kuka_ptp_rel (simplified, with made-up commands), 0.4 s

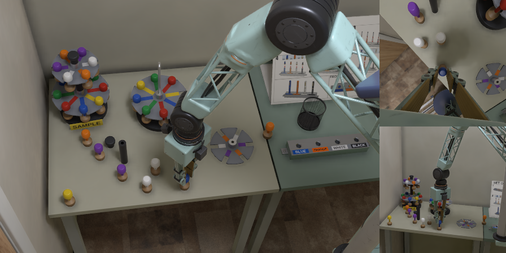R joints -61 42 117 0 21 19, 361 590 859, 0 0 -100, 66 -75 0, 28. Torso joints 142. Camera -424 761 2296, 55 -12 -82, -15 -99 5

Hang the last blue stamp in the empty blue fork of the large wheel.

PTP_REL {A1 0.53, A2 -1.00, A3 -0.45, A4 0.03, A5 1.47, A6 -0.55}
GRIP(26.3)
